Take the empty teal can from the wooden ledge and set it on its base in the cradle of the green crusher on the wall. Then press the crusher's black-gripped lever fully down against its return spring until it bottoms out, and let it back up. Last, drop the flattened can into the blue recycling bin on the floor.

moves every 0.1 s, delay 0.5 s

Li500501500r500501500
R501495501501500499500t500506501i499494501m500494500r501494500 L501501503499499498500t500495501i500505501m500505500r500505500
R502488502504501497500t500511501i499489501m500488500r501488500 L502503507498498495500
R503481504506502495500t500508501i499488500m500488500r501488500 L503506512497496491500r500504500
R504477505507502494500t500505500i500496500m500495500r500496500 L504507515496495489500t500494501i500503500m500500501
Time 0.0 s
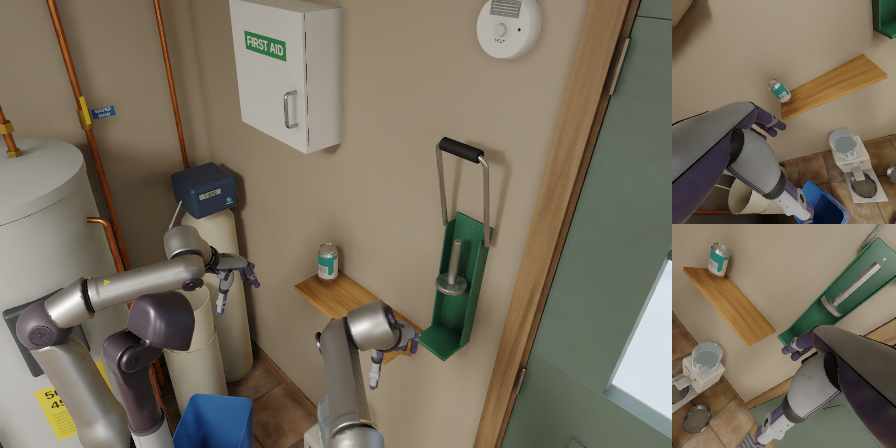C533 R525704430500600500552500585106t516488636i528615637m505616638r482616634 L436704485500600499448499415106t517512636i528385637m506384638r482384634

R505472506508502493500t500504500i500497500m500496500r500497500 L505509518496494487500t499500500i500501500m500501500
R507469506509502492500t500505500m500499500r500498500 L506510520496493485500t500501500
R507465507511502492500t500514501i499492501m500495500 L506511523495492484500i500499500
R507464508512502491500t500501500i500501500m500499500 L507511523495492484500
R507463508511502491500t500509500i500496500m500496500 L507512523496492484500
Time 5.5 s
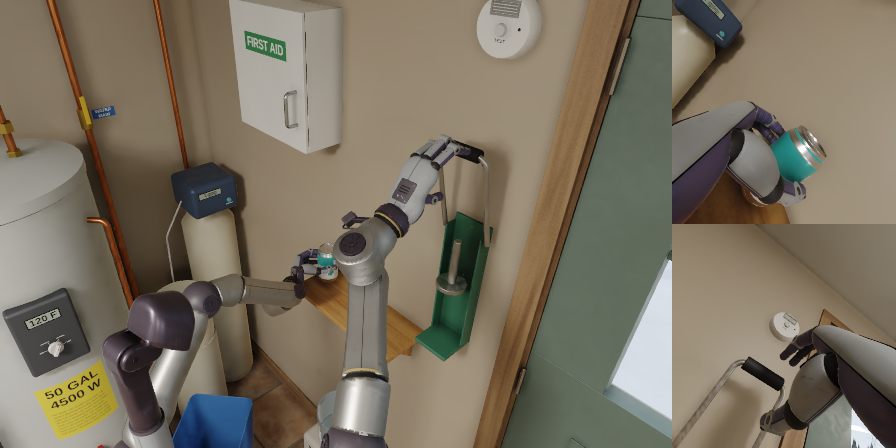C533 R548603456573520565515402514083t517501637i527601638m506602638r484602634 L492737566589509545545500411064t517492637i526413638m505411638r485413634

Li499507499r500502500
Lt500486499i499509499m500505499
Li499510499r500503500
L500498500
L497489498t501487499
L494479496
R500500500 L492469492
L494465486500499500500
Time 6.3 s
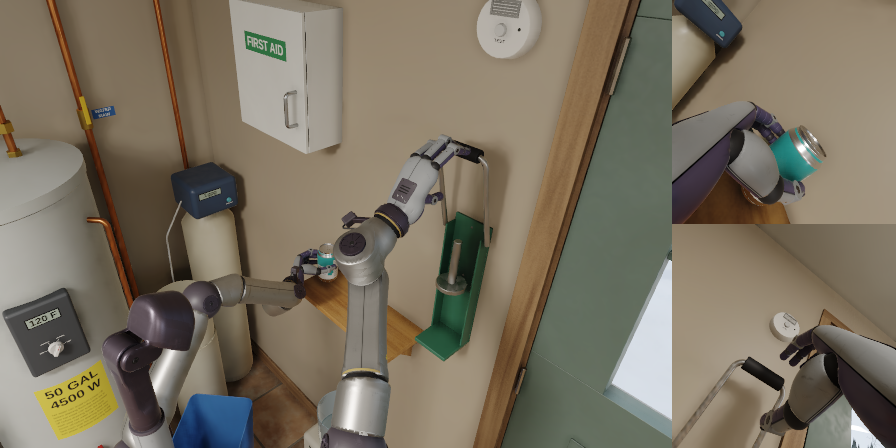C533 R548603456573520565515402514083t517501637i527601638m505602638r484602634 L492737566589509545545500411059t517490637i526414638m506413638r485413634

L502466473
L511475463500498500500
L518483455500498500500
L523493453500498500500
L525496452500498500500
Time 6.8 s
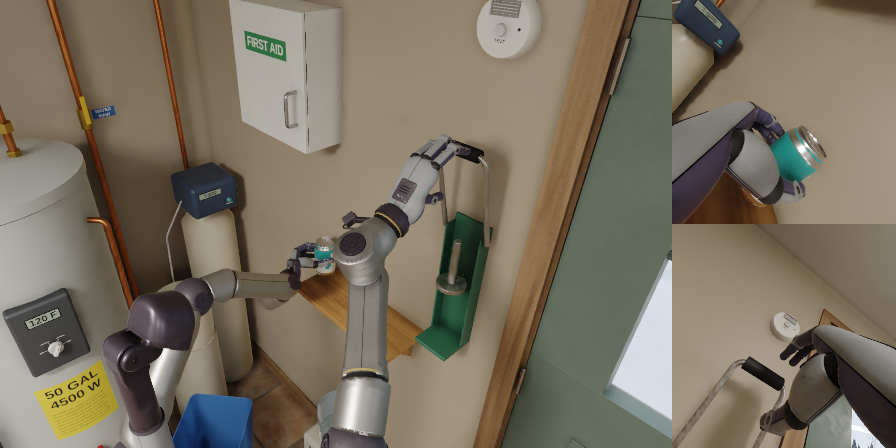C533 R548603456573520565515402514083t517501637i527601638m505602638r484602634 L490724563589508545545500411059t517490637i526415638m505414638r485414634

L525497452500498500500
L524497452500498500500
L526497451500498500500
L525497453500498500500
L526497452500498500500
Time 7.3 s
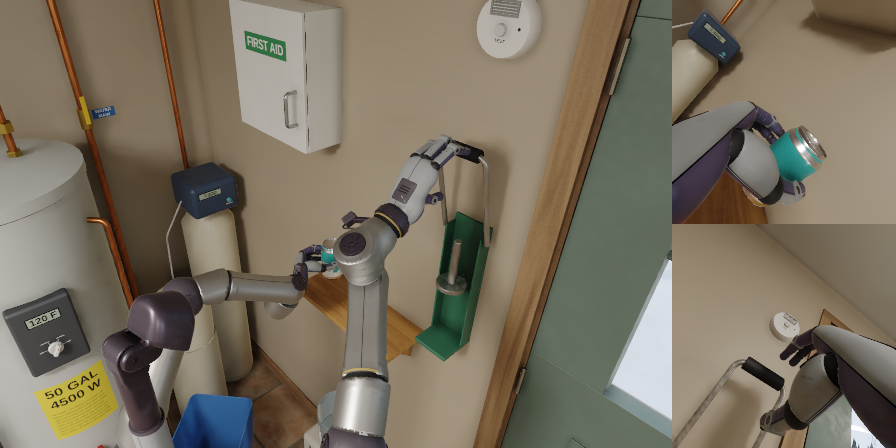C533 R549603456573521565515402514083t517501637i527601638m505602638r484602634 L499716539587508549549500413059t517490637i526415638m505414638r485414634

L526497451500497500500
L526496451
L525497453500498500500
L525497454500498500500
L528497454500498500500
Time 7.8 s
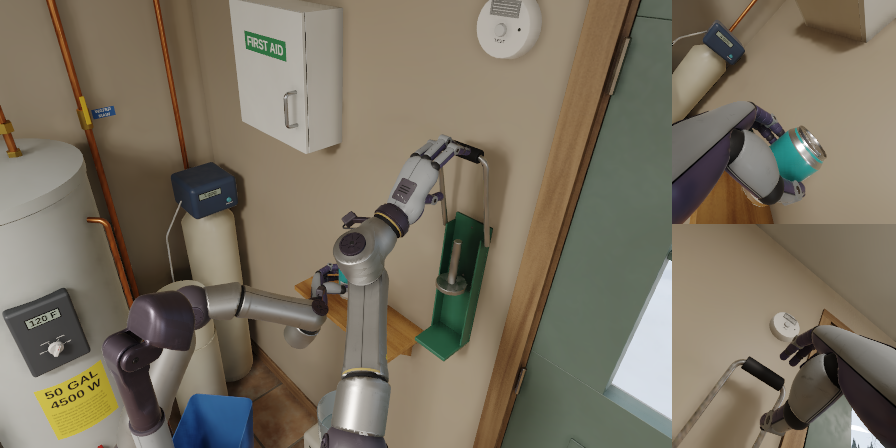C533 R548603456573521565515402514083t517501637i527601638m506602638r484602634 L511715513585509553553500415059t517490637i526415638m506414638r485414634

L529498458500498500500
L531499460500498500500
L529499466500498500500
L527500471501498500500
L525501476
